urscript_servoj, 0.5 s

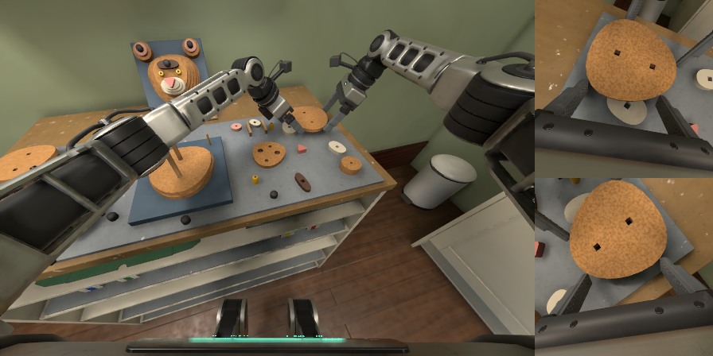R joints 90 19 -95 27 119 -81 -76, 639 -193 37, 7 43 -90, 99 -16 0, 106. L joints 74 3 -63 49 78 -62 -28, 625 -75 34, 27 -58 -77, -91 -42 0, 105. Torso joints 345. Base. Head 0 50. Camera 117 0 353, 64 0 -77, 0 -100 0
servoj([1.5678, 0.3369, -1.6587, 0.4774, 2.0828, -1.4052, -1.3182]) # right
rq_move(9) # right
servoj([1.2871, 0.0462, -1.0977, 0.8561, 1.3564, -1.0795, -0.4858]) # left
rq_move(12) # left
set_torso([0.345])
set_base([0.000, 0.000, 0.0000])
set_head([0.0012, 0.8723])

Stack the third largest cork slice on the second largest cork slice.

servoj([1.5928, 0.3528, -1.6531, 0.5396, 2.0790, -1.4081, -1.2755]) # right
rq_move(16) # right
servoj([1.3255, 0.0583, -1.1360, 0.8791, 1.3972, -1.0837, -0.4578]) # left
rq_move(14) # left
set_base([0.000, 0.000, 0.0001])
